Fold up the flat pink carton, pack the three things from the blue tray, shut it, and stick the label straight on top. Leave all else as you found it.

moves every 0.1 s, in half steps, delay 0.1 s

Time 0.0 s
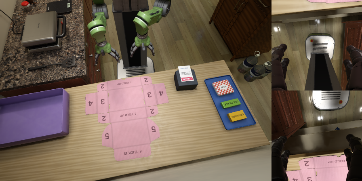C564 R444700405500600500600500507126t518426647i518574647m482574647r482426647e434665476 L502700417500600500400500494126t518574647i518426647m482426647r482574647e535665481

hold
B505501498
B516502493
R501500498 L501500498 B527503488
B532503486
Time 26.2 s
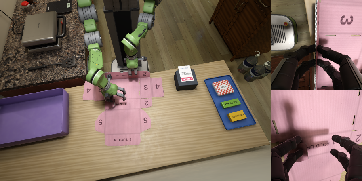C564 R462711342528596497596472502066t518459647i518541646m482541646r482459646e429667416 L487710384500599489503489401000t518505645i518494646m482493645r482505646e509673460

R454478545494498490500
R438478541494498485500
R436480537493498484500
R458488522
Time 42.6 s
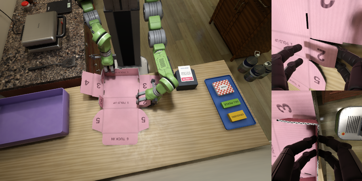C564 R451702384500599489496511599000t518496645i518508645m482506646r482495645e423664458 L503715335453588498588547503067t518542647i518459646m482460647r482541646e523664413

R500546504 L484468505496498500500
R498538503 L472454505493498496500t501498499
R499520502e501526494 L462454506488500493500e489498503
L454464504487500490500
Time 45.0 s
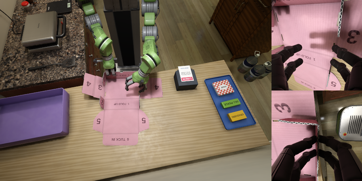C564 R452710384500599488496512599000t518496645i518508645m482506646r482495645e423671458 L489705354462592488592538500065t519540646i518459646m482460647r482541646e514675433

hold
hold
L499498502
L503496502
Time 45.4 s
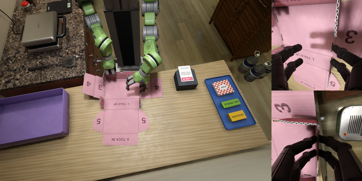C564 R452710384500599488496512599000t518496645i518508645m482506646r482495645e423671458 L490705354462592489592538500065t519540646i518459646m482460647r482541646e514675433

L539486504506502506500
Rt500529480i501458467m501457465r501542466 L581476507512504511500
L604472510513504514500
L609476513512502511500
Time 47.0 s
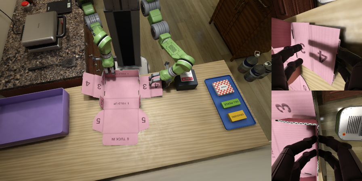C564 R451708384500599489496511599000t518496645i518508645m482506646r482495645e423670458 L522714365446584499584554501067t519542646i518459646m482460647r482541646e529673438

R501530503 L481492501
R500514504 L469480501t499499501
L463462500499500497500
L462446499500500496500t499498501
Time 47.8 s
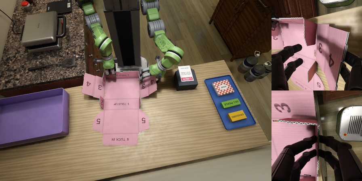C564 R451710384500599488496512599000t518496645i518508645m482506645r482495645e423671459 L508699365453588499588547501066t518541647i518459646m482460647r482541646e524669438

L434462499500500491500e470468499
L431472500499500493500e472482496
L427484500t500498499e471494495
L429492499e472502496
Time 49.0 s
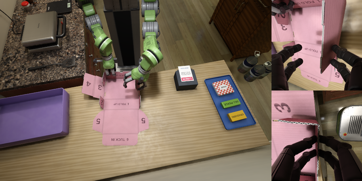C564 R451710384500599488496512599000t518496645i518508645m482506645r482495645e423672458 L488691350459591492591541498065t519540646i518459646m482460647r482541646e514663428

R499510502i501458467m501457466r501542465 L510498432487500499500t499499500
R499506502 L511498435487498499500t499500500
R499504502 L508498457490498501500
Lt500501500
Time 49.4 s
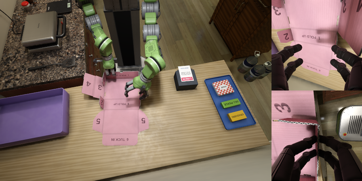C564 R451710384500599489496511599000t518496645i518508645m482506646r482495645e423672458 L490691335459590484591540494064t518540646i518459646m482460647r482541646e515660418

hold
hold
hold
hold
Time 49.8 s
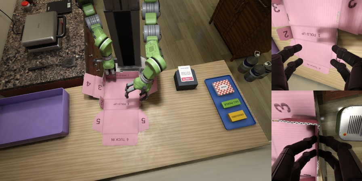C564 R451710384500599489496511599000t518496645i518508645m482506646r482495645e423672458 L490691335459590483591540494065t518540646i518459646m482460647r482541646e515660418

R501502503503502499500t500522487i501468479m501467479r501533478 L504504497493498492500t500497500i500503500m500503500r500497500
R502500505502504501500t500507497i500489495m500489495r500511495 L508506493486494485500t500491500i500509500m500509500r500491500
R501496507500504500500t500499500i500500501m500500501r500499500 L508508493482492483500t500488500i500512500m500512500r500488500
R501492510500504500500t500499500i500501500m500501500r500499500 L508506493480494482500t500488500i500512500m500512500r500488500
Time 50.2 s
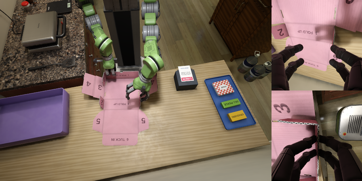C564 R451710384500599489498511599000t518495646i518508645m482508646r482494646e423672458 L491692333466591476594534494055t518535646i518464647m482464647r482537647e514662420

R501472510t500499499i500501499m500501499r500499499 L510506494480494482500t500488500i500512500m500512500r500488500
R501450507500502500500t500499499i500502499m500501499r500499499 L510506494480494482500t500496500i500504500m500504500r500495500
R502442505500506500500t500494499i500506500m500505499r500493500 L508508493480492482500t500491497i500514496m500514496r500486496
R504448500501512498500t500485500i500514501m500513500r500486501 L509508491482492483500t500498500i500502500m500502500r500498500
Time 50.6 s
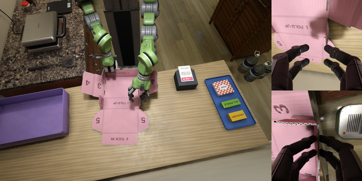C564 R452703385500599489500511599003t518492646i518511645m482510646r482492645e423669459 L494694331480590462598520495032t518524646i518475647m482475647r482525647e512667425

R512466484503526499500t500481501i500518501m500520499r500482501 L509508491482494483500i500502500m500503500r500498500
R517486466503542499500t500481501i500520501m500520500r500481501 L509508491482494483500t500488496i500517494m500517494r500483494
R520498456501550498500t500482500i500520500m500519500r500481500 L509510491481492480500t500500501i500500501m500500501r500500501
R520500456502552497500t500483500i500520500m500517501r500481500 L508508493482494483500t500495499i500508498m500508498r500492498
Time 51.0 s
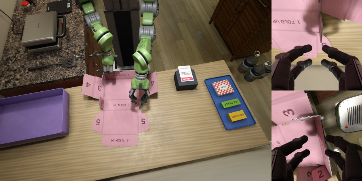C564 R454697380498600491523509597043t518471646i518530646m482529646r482473647e426664453 L496695329493586450600507498013t518515644i518487643m482487644r482514643e509672430

R521500459502552497500t500482500i500520500m500518501r500481500e522492453 L504502497490496490500t500506503i500491504m500491504r500508504
R520500461501550498500t500482500i500519500m500518500r500480500e520484456 Lm500494502
R520500461501550498500t500483500i500518500m500518500r500481500e519482458 L499498502498500499500i500494502r500506502
R519504462499550497500i500511500e518486460 L501500503
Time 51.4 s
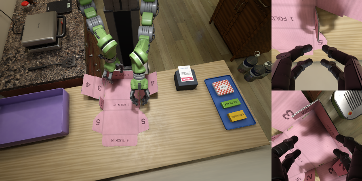C564 R459697371496600494558507581088t518449647i518553647m482550647r482450647e431662442 L497696327500583444600500501022t518519647i518481646m482482646r482518646e508674433

R516510468499550497500t500494500i500504500e513496464
R512518475500550496500
R507530483502552497500
R503538490501552498500
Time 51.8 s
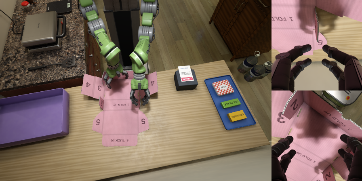C564 R462700364497600497584505554104t518440647i518560647m482560647r482440647e434661434 L498696327500583444600500500024t518520647i518480647m482480647r482520647e508675433

R501544498501550498500
R499548502499550497500
R499550502499550497500
R499548502502548497500
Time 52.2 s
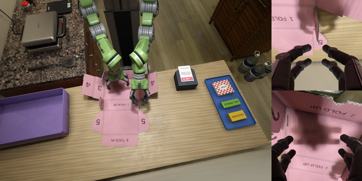C564 R462711363497600499598503518104t518440647i518560647m482560647r482440647e435668432 L498696328500583444600500500024t518520647i518480647m482480647r482520647e508675433

R499528502501530498500
hold
hold
hold
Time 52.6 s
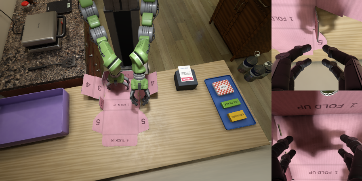C564 R463716363498600500600502500104t518440647i518560647m482560647r482440647e434672432 L498696327500583444600500500024t518520647i518480647m482480647r482520647e508675433

hold
R499500502 L499502502
R499500502 L499514502
R499500502 L499528502
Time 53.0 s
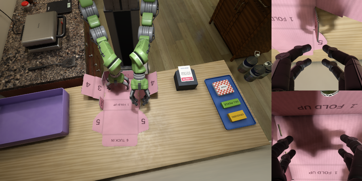C564 R462716363498600500600502501104t518440647i518560647m482560647r482440647e434672432 L498697328500583444600500500024t518520647i518480647m482480647r482520647e508675433

R499506502 L499536502
R501516503 L501536503
R501520503 L501536503
R499518502 L501532503
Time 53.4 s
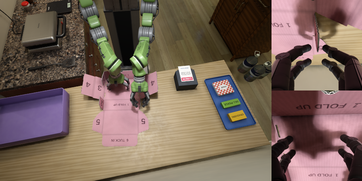C564 R463718363498600500600502501104t518440647i518560647m482560647r482440647e434673432 L498704327500583444600500500024t518520647i518480647m482480647r482520647e508677435

R499518502 L499520502
R498522503 L499506502
R498522503
R498522503
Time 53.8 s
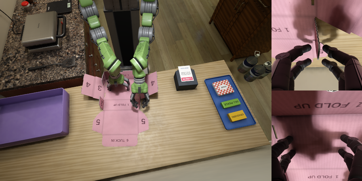C564 R463720363500600499600500501104t518440647i518560646m482560646r482440647e434675432 L497708328500583444600500500024t518520647i518480647m482480647r482520647e508679436

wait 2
Rm500501500
hold
Rr500501500 L501500498
L502500497
hold
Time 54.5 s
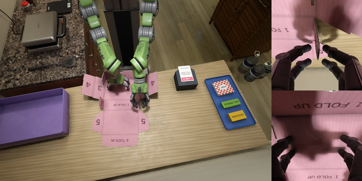C564 R463720363500600499600500501104t518440647i518560646m482559646r482439646e434675432 L498708328500583444600500500024t518520647i518480647m482480647r482520647e508679435

Ri500500501m500502500
L500500500
hold
L499500497t500495500i500505500m500505500r500495500
L498500495500498500500
Rm500502501 L498500495t500495500i500505500m500505500r500495500
Rr500502501 Lt500495500i500505500m500505500r500495500
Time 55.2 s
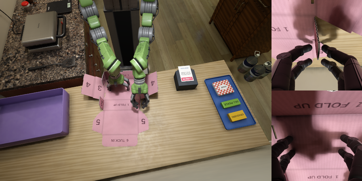C564 R463720363500600500600500501104t518440646i518560646m482560646r482440646e434675432 L497708327501583444600500501017t518516647i518483647m482483647r482517647e508678435

Rt501499500 Lt500495500i500505500m500505500r500495500
Ri500500501 Lt500495500i500505500m500505500r500495500
Lt500495500i500505500m500506500r500495500
Lt500495500i500505500m500506500r500495500
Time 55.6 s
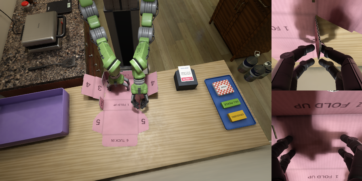C564 R463720363501600499600499501105t519440647i518560647m482560647r482440646e434675432 L497708327501583444600500501005t518510647i518489647m482489647r482511647e508678434

Rt499500500i500500501 Lt500495500i500505500m500506500r500495500
Lt500499499i500502499m500502499r500499499
Rm500503500 Lt500487493i500520489m500518490r500482490
Lt500475484i500536475m500534476r500466476
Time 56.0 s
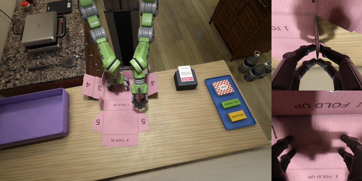C564 R463720363501600499600499501105t518440647i518560647m482560647r482440646e434675432 L497708327501583444600500501000t518507647i518491647m482494647r482508647e508678435

Rm500503499 Lt500467476i500544463m500542464r500457465
Lt500468477i500543465m500541465r500459466
L502494505497500501500m500541466r500459467
R498522503502502505500m500500499r500502501 L502486517496500500500t500469478
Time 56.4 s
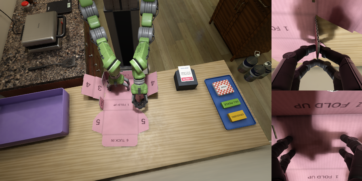C564 R463720363500600500600500501104t518440647i518560647m482562646r482440646e434675432 L497708327501583444600500501000t518505645i518493646m482496645r482505645e508678435

Rm500498500 L501480526493500501500
L500480528493500501500
L501482531494500499500
L500484532494500499500
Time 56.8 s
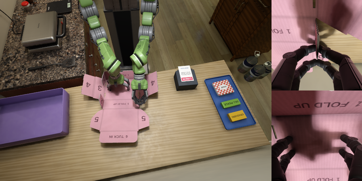C564 R463720363500600500600500501105t518440647i518561647m482561646r482440646e434675432 L497705331501579439600500501000t518505646i518493646m482496645r482505645e509681440

L499484534493500501500
Ri500497501 L498484536493500501500
L497490537494500499500
Ri500496501m500499501r500502501 L497494537496500500500
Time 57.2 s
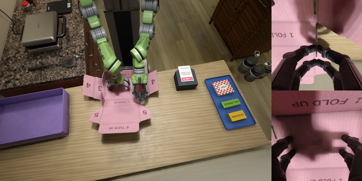C564 R463720363500600500600500501107t518440647i518563646m482561646r482440647e434675432 L498703338501575434600500501000t518505646i518493646m482496645r482505645e509684448

Ri500495501 L497496530497500501500
Rm500498501
Ri500494501 L496498507
Rm500497501r500501501
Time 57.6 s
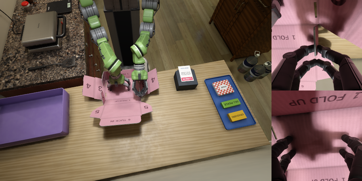C564 R463720363500600499600500501107t518439646i518562646m482562646r482441647e434675432 L498703342501573432600500502000t518505645i518493646m482496645r482505645e510687455

Ri500494502
Ri500494502m500496501 L497498510502496501500
Rr500501501 L497498521504488500500
Ri500493502m500496501 L498500531504488500500
Rm500496501 L499504534500494500500
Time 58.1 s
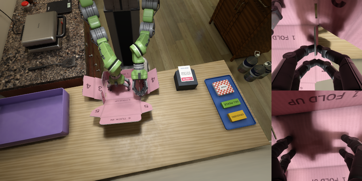C564 R463720363500600499600500501106t518439646i518561646m482561646r482440647e434675432 L498703345505574433600500507000t518505645i518493646m482496645r482505645e510687457

Rm500496501 L499506534496498500500
L499510534496500500500
Rr500501500 L500516532497500501500
Ri500493502 L501520531497500501500
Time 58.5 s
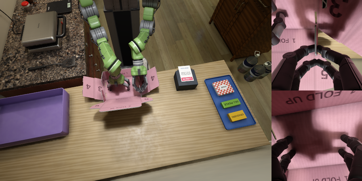C564 R463720363500600499600500501105t518439647i518561647m482560647r482440647e434675432 L498703350506571429600500508000t518505645i518493646m482496645r482505645e511689463

L501524531497500498500
Rr500501500 L502528529497500498500
L502526522
Rr500500501 L500520512t501470479
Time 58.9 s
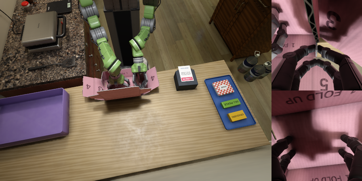C564 R463720363500600499600500501105t518439647i518561647m482560647r482440646e434675432 L499706356506566426600500508000t517505645i518493646m482496645r482505645e513691473

L500516504
L501514503503500499500
hold
hold
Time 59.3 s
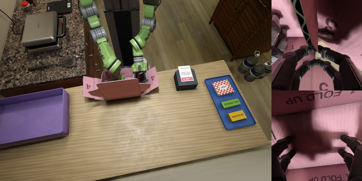C564 R463720363500600499600500501105t518439647i518560647m482560647r482440647e434675432 L499707357506566425600500508000t517505645i518493646m482496645r482505645e514691474

L501520507503494499500
Ri500492501 L501528514503490499500
L502526513i499544465
hold
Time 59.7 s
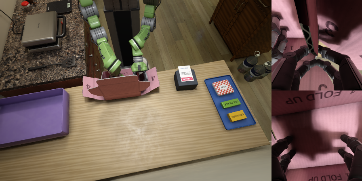C564 R463720363500600499600500501105t518439647i518560647m482560647r482440647e434675432 L499707358509565425599500512000t517505645i518493646m482496645r482505645e514692475

L503524506
Lt502470479i499544464
R494516503t500503500i500493501m500496500r500502500 Li499544464
R494490503t500509500i500490500m500492500r500508500 Li499544464
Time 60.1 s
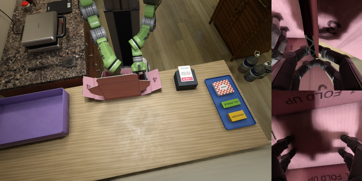C564 R463720363500600499600500501105t518439647i518560646m482560647r482440647e434675432 L499707358509565424599500512000t517505645i518493646m482496645r482505645e514692475

R494456506t500512500i500487500m500488500r500511500 Li499544464
R498428503t500510500i500488500m500488500r500511500 Lt501470478i500543465m500540467
R501420503t500506500i500488500m500488500r500511500e504444493 Le500502500
R492424502499498502500t500504500i500487500m500488500r500511500e498436499 Le500504500
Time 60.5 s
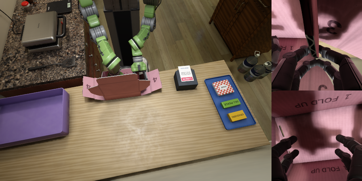C564 R462712364499600500600501500082t518451647i518549646m482550647r482450647e434671432 L499707358509565424599500512000t518505645i518493646m482496644r482505645e514692475

R478432502497496501500t500504500i500488500m500488500r500512500
R455452502496494500500t500506500i500488500m500488500r500512500
R435474502494492499500t500508500i500488500m500488500r500512500
R426490502494488499500t500510500i500488500m500488500r500512500
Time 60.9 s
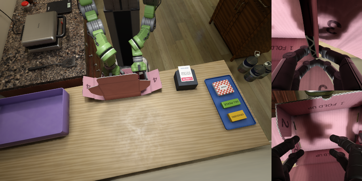C564 R457698364499600497600501503063t518456647i518535646m482536647r482463647e432661433 L499707358509565424599500512000t517505645i518493646m482496644r482505645e514692475

R424498501494488499500t500512500i500495500m500490500r500512500
R438512500494490499500t500512500i500495500m500495500r500506500
R454526497496494500500t500512500i500496500m500496500r500505500
R474538497497496501500t500504499i500492498m500493498r500507498
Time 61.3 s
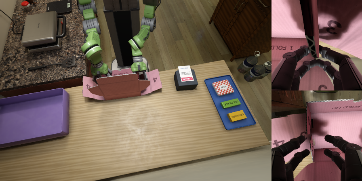C564 R441698364501600492599500512038t518471647i518525647m482524647r482476647e424665438 L499707358509565424599500512000t517505645i518493646m482496644r482505645e514692475

R491544495t500513496i500477492m500477492r500523492
R500546496t500503500i500500501m500500501r500501500
R502542497t500509498i500492497m500491497r500509497
R501526498t500497502i500512504m500512504r500488504
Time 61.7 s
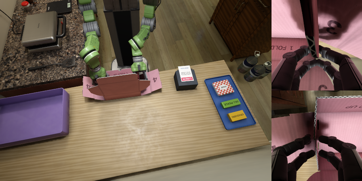C564 R438708362501600491599500513016t518481645i518513644m482513644r482488644e423671439 L499707358509565424599500512000t517505645i518493646m482496644r482505645e514692475

hold
R502500501
Ri500504501
hold
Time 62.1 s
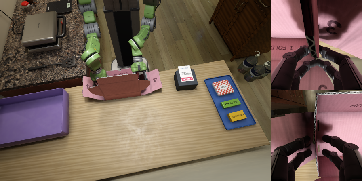C564 R438710362501600491599500513026t518479646i518521646m482521647r482479647e423671439 L499707358509565424599500512000t517505645i518493646m482496644r482505645e514692475

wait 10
R503500499
hold
hold
hold
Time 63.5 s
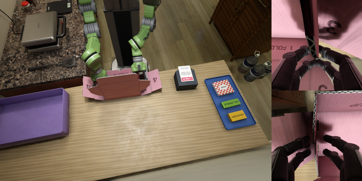C564 R439710362501600491599500513028t518478646i518522647m482522647r482478647e423671439 L499707358509565424599500512000t517505645i518493646m482496644r482505645e514692475

R502498501515500502500t500504500i500495500m500495500r500506500
R503496499529500505500
R502494497534500505500t500504500i500495500m500495500
R504496497535500503500t500504500i500495500m500494500r500506500e510430441 Le500502500
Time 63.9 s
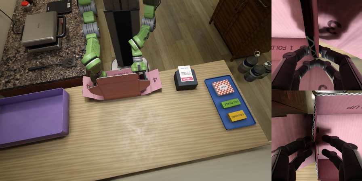C564 R439709362499600505599501513021t518482646i518518647m482518647r482483647e424666434 L499707358509565424599500512000t517505645i518493646m482496644r482505645e514692475

R503494499535500503500t500504500i500495500m500495500r500506500
R502494501532500504500t500504500i500495500m500494500r500506500e509430443 Le500502500
R501498503519500504500t500504500i500495500m500494500r500506500
R502498501506500501500t500504500i500495500m500494500r500506500
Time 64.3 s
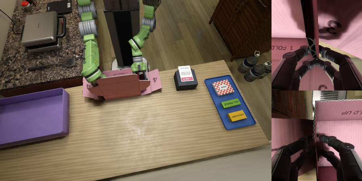C564 R439708362496596529599500513010t518487646i518512647m482511647r482489647e427650420 L499707358509565424599500512000t517505645i518493646m482496644r482505645e514692475

R501500503t500505500i500495500m500494500r500506500
Rt500505500i500495500m500494500r500505499
Rt500505500i500495500m500499499r500501499
Rt500501500i500498500m500497499r500503499
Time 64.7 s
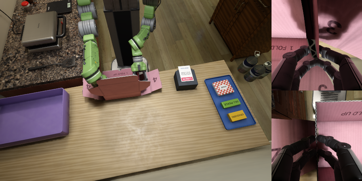C564 R439708363496595529599500513000t518492647i518508647m482508648r482492648e427650420 L499707358509565424599500512000t517505645i518493646m482496644r482505645e514692475

Rt500512494i500481490m500479489r500522489
Rt500524485i500465475m500463475r500538474
Rt500532477i500456462m500454461r500547460
Ri500457464r500546461
Ri500458465m500455463r500545462
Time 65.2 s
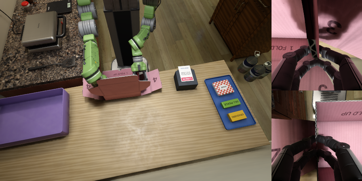C564 R439708363496595529599500513000t518493646i518506646m482506646r482494647e427650420 L499707358509565424599500512000t517505645i518493646m482496644r482505645e514692475

R502500501498500499500t500530479
R502502501485500498500
R503502504470500497500
R502502505464500496500
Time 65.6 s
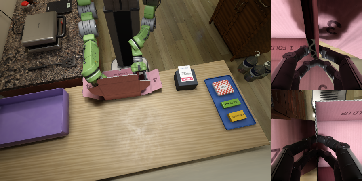C564 R439709362497597522599500513000t518494645i518506645m482506646r482494646e426655426 L499707358509565424599500512000t517505645i518493646m482496644r482505645e514692475

R501506507462500495500
R501508507461500496500
R501510507461500496500
R499514506459500495500
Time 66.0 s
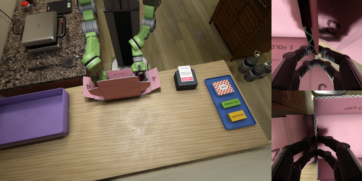C564 R439709362500600499599500513000t517494645i518506645m482506646r482494646e424664436 L499707358509565425599500512000t517505645i518493645m482496644r482505645e514692475

R498514508459500495500t501529480i500458466m500455462
R498516508459500495500
R500518509459500495500
R501518507459498495500
